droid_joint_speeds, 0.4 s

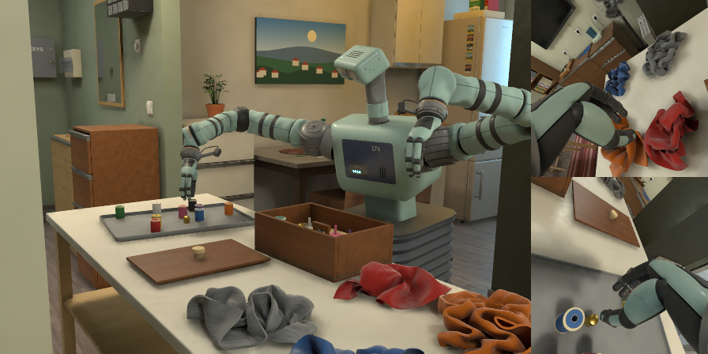R joints 70 97 -61 101 124 -53 -3, 542 -373 96, 0 1 -100, 83 56 1, 32, tips 13 17 105, 18 61 105, 3 62 105. L joints 111 102 -75 110 113 -93 79, 520 386 262, 0 0 -100, -96 -28 0, 21, tips 12 -23 104, 18 -56 105, 3 -56 105. Torso joints 162. Base. Camera 1515 947 442, -69 -70 -17, -71 70 0

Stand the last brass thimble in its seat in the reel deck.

[-0.05, -0.03, -0.16, -0.11, 0.06, 0.18, -0.29, 0.61, 0.000, 0.000, 0.000, 0.000, 0.000, 0.000, 0.000, 0.000, 0.000, 0.00, 0.00, 0.00, 0.00, 0.00, 0.01, 0.00, 0.74, 0.000, 0.000, 0.000, 0.000, 0.000, 0.000, 0.000, 0.000, 0.000, 0.002, 0.000, 0.000, 0.000]
